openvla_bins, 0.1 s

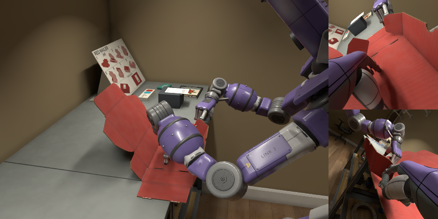R 162 79 1344, -24 97 1, -51 -12 -85, 0, tips 32 78 95, 29 109 121, 5 41 64, -10 37 59. L 13 157 1138, -1 92 38, -12 38 -92, 70, tips 15 11 122, 15 -103 125, 6 -44 75, -10 -41 66. Base. Camera 1385, 0 -93 -37

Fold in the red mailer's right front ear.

120 128 120 127 122 125 0 128 128 128 128 128 128 128 128 128 128 128 128 128 128 128 128 128 128 147 128 128 128 128 128 128 128 128 128 128 128 128 128 128 128
